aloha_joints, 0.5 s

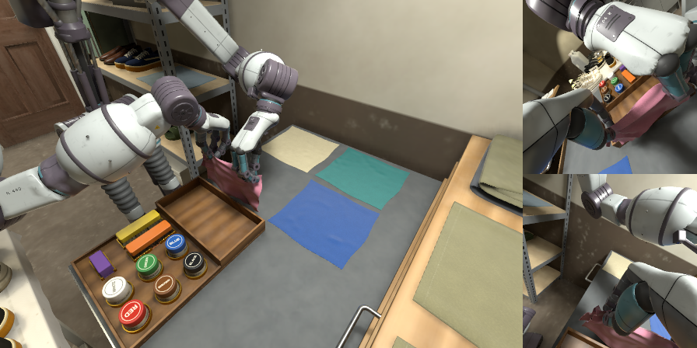R joints 22 26 -46 126 48 -80 -15, 345 71 158, -13 2 -99, 21 98 -1, 0, tips 20 41 153, 28 60 154, 7 57 153. L joints 32 33 -40 111 67 -76 -58, 509 41 158, 17 -4 -98, 20 98 0, 0, tips 24 -60 151, 30 -80 153, 6 -67 154. Torso joints 562. Base. Camera 804 -412 606, -39 66 -64, 87 50 -2
[0.554, 0.580, -0.698, 1.939, 1.168, -1.331, -1.017, 0.00, 0.024, -0.060, 0.151, 0.030, -0.080, 0.153, 0.006, -0.067, 0.154, 0.376, 0.456, -0.811, 2.191, 0.832, -1.391, -0.267, 0.00, 0.020, 0.041, 0.153, 0.028, 0.060, 0.154, 0.007, 0.057, 0.153, 0.562, 0.000, 0.000, 0.000]

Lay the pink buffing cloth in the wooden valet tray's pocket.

[0.556, 0.526, -0.740, 1.897, 1.128, -1.326, -0.996, 0.00, 0.024, -0.073, 0.145, 0.030, -0.074, 0.152, 0.006, -0.061, 0.151, 0.319, 0.521, -0.784, 2.203, 0.832, -1.334, -0.326, 0.00, 0.023, 0.062, 0.146, 0.029, 0.047, 0.148, 0.007, 0.054, 0.151, 0.562, 0.000, 0.000, 0.000]
